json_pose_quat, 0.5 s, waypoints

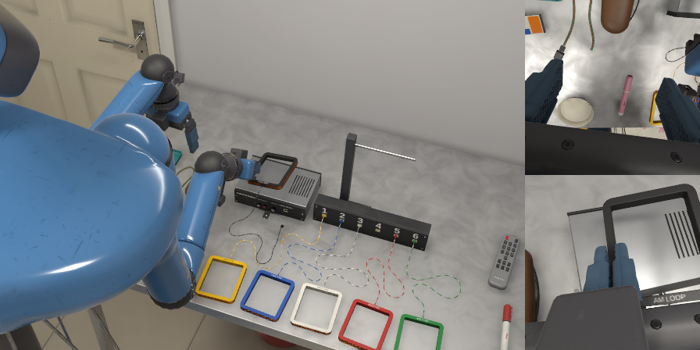R 628 -294 118, 69 -30 -66, -25 -95 18, 8. L 570 -110 238, 4 -8 -100, -29 -96 7, 94. Base. Camera -630 -566 1451, 67 13 -73, 19 -98 0
{"right": {"position": [0.628, -0.294, 0.118], "rotation": [0.133, 0.907, -0.080, 0.392], "gripper": 0.008}, "left": {"position": [0.570, -0.110, 0.238], "rotation": [0.037, 0.989, -0.144, 0.027], "gripper": 0.094}, "base": [0.000, 0.000, 0.000]}

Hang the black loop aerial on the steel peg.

{"right": {"position": [0.551, -0.448, 0.144], "rotation": [0.397, 0.873, -0.009, 0.282], "gripper": 0.000}, "left": {"position": [0.571, -0.111, 0.238]}}
